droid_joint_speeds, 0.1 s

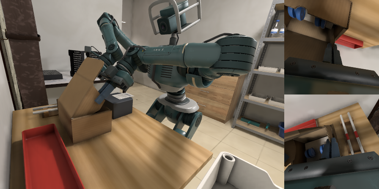R joints 133 16 -128 115 -112 59 113, 516 -63 131, 73 -3 -68, -9 -99 -6, 2. L joints 104 35 -98 119 54 -82 95, 517 101 130, 73 2 -69, -9 99 -7, 3. Torso joints 258. Base. Camera 693 504 296, -64 -70 -31, -75 66 8

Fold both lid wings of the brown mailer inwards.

[-0.15, -0.07, -0.11, 0.26, -0.77, 0.37, 0.41, 0.96, -0.12, 0.05, -0.27, 0.33, -0.78, -0.07, 0.30, 0.96, -0.004, 0.000, 0.000, 0.00]
